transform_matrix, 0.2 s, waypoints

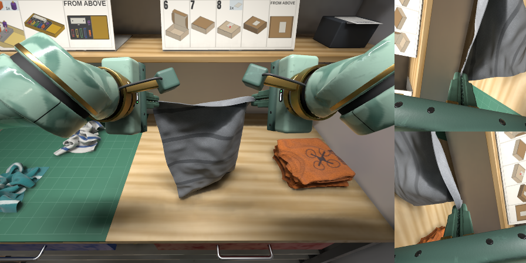R 460 -130 1173, 80 18 -57, 58 -1 81, 3. L 460 95 1170, 80 -17 -58, -58 1 -81, 2. Base. Head 0 43. Camera 153 -1 1368, 73 0 -68, 0 -100 0
right matrix: -0.140 0.585 0.799 0.460 0.984 -0.008 0.178 -0.130 0.111 0.811 -0.574 1.173; gripper: 0.003
left matrix: -0.146 -0.584 0.798 0.460 -0.985 0.010 -0.174 0.095 0.094 -0.812 -0.577 1.170; gripper: 0.002
base: 0.000 0.000 0.000
head: 0.001 0.750

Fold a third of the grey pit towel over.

right matrix: -0.139 0.584 0.799 0.460 0.984 -0.007 0.177 -0.129 0.109 0.811 -0.574 1.173
left matrix: -0.147 -0.584 0.799 0.461 -0.985 0.009 -0.175 0.096 0.095 -0.812 -0.576 1.170; gripper: 0.003
base: -0.001 -0.014 0.000
head: 0.002 0.751
